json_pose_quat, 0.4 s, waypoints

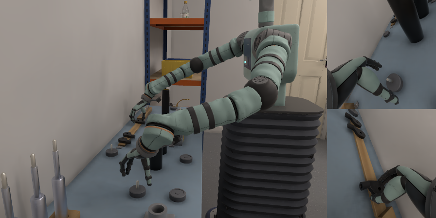R 628 -127 23, 0 0 -100, 83 56 0, 36, tips 13 14 105, 17 62 105, 3 63 106. L 463 543 58, 0 0 -100, -87 50 0, 81, tips 13 8 104, 18 -86 105, 3 -87 105. Base. Camera 283 1220 451, 14 -96 -25, -99 -15 1
{"right": {"position": [0.628, -0.127, 0.023], "rotation": [0.001, 0.467, 0.884, 0.000], "gripper": 0.036, "thumb": [0.013, 0.014, 0.105], "index": [0.017, 0.062, 0.105], "middle": [0.003, 0.063, 0.106]}, "left": {"position": [0.463, 0.543, 0.058], "rotation": [0.000, 0.502, -0.865, 0.001], "gripper": 0.081, "thumb": [0.013, 0.008, 0.104], "index": [0.018, -0.086, 0.105], "middle": [0.003, -0.087, 0.105]}, "base": [0.000, 0.000, 0.000]}

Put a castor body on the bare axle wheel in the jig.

{"right": {"position": [0.629, -0.128, 0.028], "rotation": [0.000, 0.467, 0.884, 0.000], "gripper": 0.017, "thumb": [0.017, 0.053, 0.090], "index": [0.017, 0.035, 0.096], "middle": [0.004, 0.048, 0.101]}, "left": {"thumb": [0.013, 0.009, 0.104]}}
